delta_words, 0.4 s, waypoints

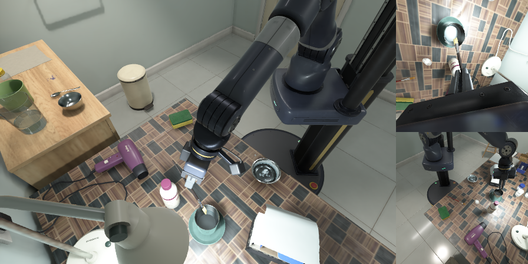R -38 506 242, -30 94 -17, -30 -27 -92, 5. Camera 1470, -3 78 62, 100 4 0

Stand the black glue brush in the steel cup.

R near 7 tipaway 1 ccw 1 tipleft 1 close 5
